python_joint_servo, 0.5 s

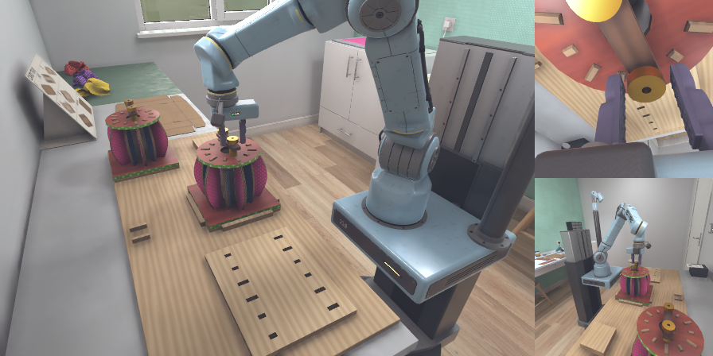R joints -24 31 -70 108 12 76 24, 453 -194 214, 0 0 -100, -97 24 0, 35. Torso joints 447. Base. Camera 677 475 540, -38 -76 -53, -89 45 0
arm.servo_j([-0.421, 0.548, -1.228, 1.893, 0.202, 1.320, 0.412])
arm.gripper.move(0.035)
torso.move(0.447)
base.move(0.000, 0.000, 0.000)

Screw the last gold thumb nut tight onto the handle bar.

arm.servo_j([-0.289, 0.360, -0.904, 1.935, 0.010, 1.177, -0.426])
